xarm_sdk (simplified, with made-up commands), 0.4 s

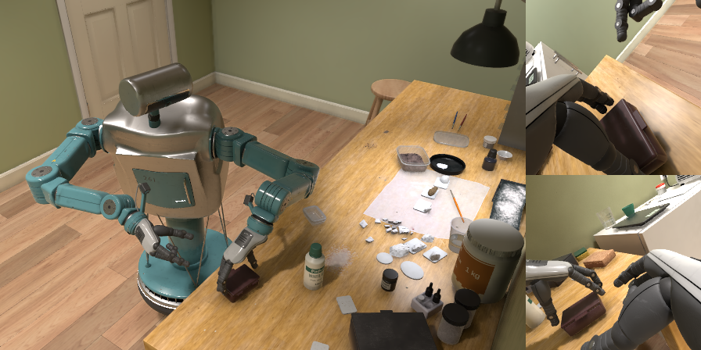R 636 217 91, -15 92 -37, 99 16 0, 58, tips 15 -3 124, 15 96 125, 6 44 74. L 665 354 45, 0 0 -100, -80 59 0, 96, tips 15 9 124, 21 -105 125, 4 -103 126. Camera 1486 517 901, -83 -10 -55, -13 99 1
right.set_servo_cartesian([636.0, 217.3, 90.8, -179.9, -68.2, 99.0])
right.set_gripper_position(517)
right.move_thumb(14.8, -3.2, 124.3)
right.move_index(14.9, 96.4, 125.3)
right.move_middle(6.0, 43.8, 74.1)
left.set_servo_cartesian([664.7, 354.3, 45.2, 179.8, 0.1, -126.5])
left.set_gripper_position(850)
left.move_thumb(14.9, 9.3, 123.9)
left.move_index(21.2, -104.8, 124.5)
left.move_middle(4.1, -102.9, 125.6)

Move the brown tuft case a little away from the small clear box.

right.set_servo_cartesian([619.2, 212.9, 127.2, -179.7, -68.2, 99.0])
right.set_gripper_position(516)
right.move_thumb(14.6, -2.9, 124.3)
right.move_index(15.0, 96.5, 125.3)
right.move_middle(6.0, 43.9, 73.8)
left.set_servo_cartesian([646.1, 354.4, 108.6, 179.8, 0.1, -126.5])
left.set_gripper_position(845)
left.move_thumb(14.9, 9.9, 124.0)
left.move_index(21.1, -105.5, 124.7)
left.move_middle(4.1, -104.9, 125.6)
